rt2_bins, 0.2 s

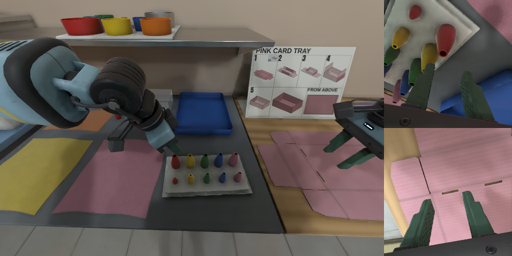R 412 -367 112, 1 1 -100, 100 1 1, 38. L 444 58 100, 16 -31 -94, 88 48 -1, 34. Base. Head 2 44. Camera 216 2 393, 72 2 -70, 3 -100 0

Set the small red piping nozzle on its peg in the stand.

0 128 128 128 128 128 128 167 149 158 129 127 128 151 175 128 128 128 128 128
